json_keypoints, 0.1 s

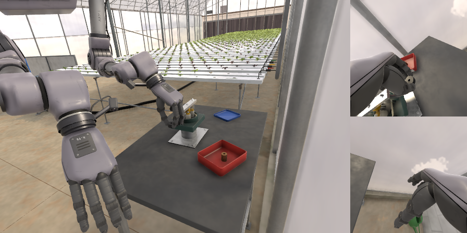R 623 -6 134, 0 0 -100, 100 0 0, 96, tips 15 -12 123, 26 105 124, 5 106 125, -16 106 122, -40 102 103. L 425 259 128, 0 0 -100, -92 -40 0, 18, tips 15 -30 124, 22 -63 125, 5 -63 125, -11 -40 59, -27 -38 54. Camera 928 -34 412, -77 48 -41, 56 83 -8
{"right": {"points": [623.1, -6.1, 253.7, 565.0, -6.1, 133.7, 681.0, -6.1, 133.7], "thumb": [15.0, -12.0, 123.1], "index": [25.9, 105.4, 124.4], "middle": [5.0, 106.3, 125.3], "ring": [-16.1, 106.2, 121.7], "little": [-39.7, 102.0, 103.2]}, "left": {"points": [425.0, 259.1, 248.3, 408.1, 251.5, 128.3, 442.8, 266.6, 128.4], "thumb": [14.8, -30.1, 124.1], "index": [21.8, -62.5, 125.3], "middle": [5.0, -63.4, 125.2], "ring": [-11.5, -40.2, 58.8], "little": [-27.2, -37.7, 53.9]}}

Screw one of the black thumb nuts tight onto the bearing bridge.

{"right": {"points": [622.8, -5.9, 253.6, 564.8, -5.9, 133.6, 680.8, -5.9, 133.6]}, "left": {"points": [414.1, 280.6, 282.1, 404.8, 274.8, 162.1, 424.4, 286.3, 162.1], "thumb": [17.0, -50.1, 117.6], "index": [20.9, -53.3, 122.5], "middle": [5.0, -52.9, 121.0], "ring": [-11.4, -40.7, 57.8], "little": [-27.1, -38.6, 52.4]}}
